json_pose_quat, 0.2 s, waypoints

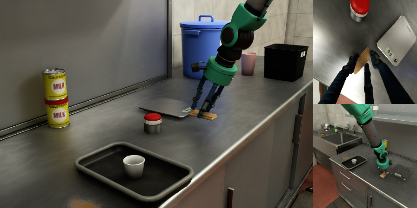R 652 519 65, 29 29 -91, 65 64 41, 42. Camera -496 857 482, 94 -15 -31, -16 -99 -1
{"arm": {"position": [0.652, 0.519, 0.065], "rotation": [0.080, 0.377, 0.903, 0.192], "gripper": 0.042}}

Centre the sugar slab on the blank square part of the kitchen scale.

{"arm": {"position": [0.652, 0.519, 0.069], "rotation": [0.079, 0.377, 0.903, 0.191], "gripper": 0.038}}
